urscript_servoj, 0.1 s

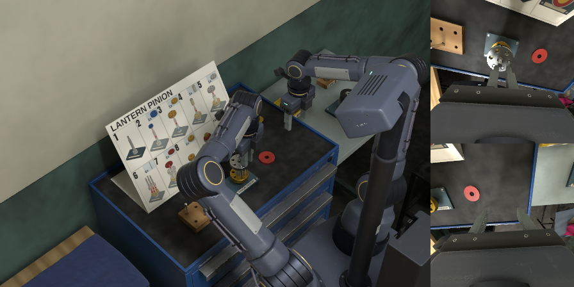R joints 6 11 13 100 -23 73 14, 416 -247 121, 0 0 -100, 0 -100 0, 65. L joints -6 42 52 88 -43 85 76, 412 -20 117, -1 0 -100, 16 -99 0, 15. Torso joints 535. Base. Camera -466 896 1504, 52 -47 -72, -69 -72 -3
servoj([0.0998, 0.1926, 0.2224, 1.7424, -0.4066, 1.2779, 0.2503]) # right
rq_move(104) # right
servoj([-0.0965, 0.7392, 0.9049, 1.5405, -0.7583, 1.4819, 1.3228]) # left
rq_move(221) # left
set_torso([0.535])
set_base([0.000, 0.000, 0.0000])

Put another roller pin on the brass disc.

servoj([-0.1009, 0.7355, 0.9066, 1.5300, -0.7534, 1.4931, 1.3194]) # left
rq_move(207) # left
set_base([0.000, 0.000, 0.0001])
